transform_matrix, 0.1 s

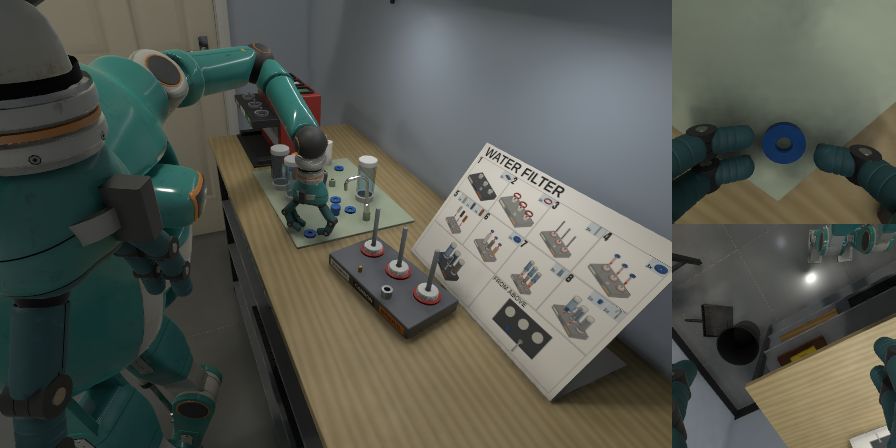R 260 -319 350, 0 0 -100, 0 100 0, 126, tips 0 -75 146, 12 74 147, -12 74 147. L 330 305 18, 0 0 -100, 92 -40 0, 38, tips 0 28 129, 12 -27 131, -12 -27 131. Base. Camera 398 -478 571, -1 83 -56, 100 4 5
right matrix: -1.000 0.001 0.002 0.260 0.001 1.000 0.001 -0.319 -0.002 0.001 -1.000 0.350; gripper: 0.126; thumb: 0.000 -0.075 0.146; index: 0.012 0.074 0.147; middle: -0.012 0.074 0.147
left matrix: 0.396 0.918 0.004 0.330 0.918 -0.396 0.000 0.305 0.002 0.003 -1.000 0.018; gripper: 0.038; thumb: 0.000 0.028 0.129; index: 0.012 -0.027 0.131; middle: -0.012 -0.027 0.131
base: 0.000 0.000 0.000

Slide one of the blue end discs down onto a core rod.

left matrix: 0.396 0.918 0.004 0.330 0.918 -0.396 0.000 0.305 0.002 0.003 -1.000 0.013; thumb: 0.000 0.028 0.130
